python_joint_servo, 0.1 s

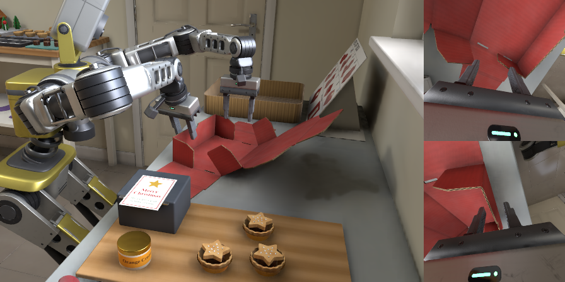R joints 117 39 -101 123 -77 64 20, 364 -44 67, 17 33 -93, -89 45 0, 40. L joints 109 18 -99 72 109 -93 -49, 509 75 82, -1 -1 -100, -98 20 1, 64. Torso joints 222. Base. Camera 508 -1034 480, -6 91 -40, 100 8 2
right.servo_j([2.039, 0.678, -1.761, 2.154, -1.337, 1.110, 0.351])
right.gripper.move(0.040)
left.servo_j([1.901, 0.312, -1.720, 1.251, 1.898, -1.631, -0.851])
left.gripper.move(0.064)
torso.move(0.222)
base.move(0.000, 0.000, 0.000)

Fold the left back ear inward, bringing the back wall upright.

right.servo_j([2.000, 0.676, -1.792, 2.170, -1.401, 1.076, 0.371])
left.servo_j([1.890, 0.324, -1.731, 1.280, 1.877, -1.604, -0.842])
